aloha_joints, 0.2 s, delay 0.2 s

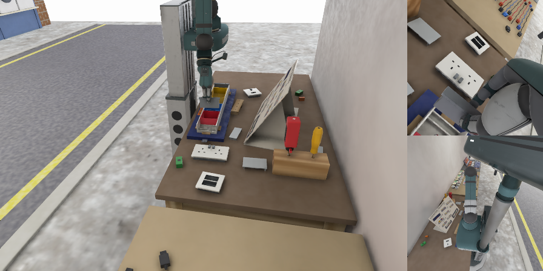R joints 80 34 138 -22 7, 147 -384 181, 5 14 -99, 7 -99 -13, 1, tips 16 36 124, 16 60 125, 7 44 65. Torso joints 865. Base. Camera 377 -1440 688, -20 82 -54, 97 22 -3
[1.398, 0.597, 2.411, -0.380, 0.124, 0.01, 0.016, 0.036, 0.124, 0.016, 0.060, 0.125, 0.007, 0.044, 0.065, 0.865, 0.000, 0.000, 0.000]

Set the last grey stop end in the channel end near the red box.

[1.396, 0.598, 2.410, -0.381, 0.126, 0.00, 0.017, 0.041, 0.123, 0.017, 0.054, 0.123, 0.007, 0.044, 0.065, 0.865, 0.010, 0.000, -0.047]
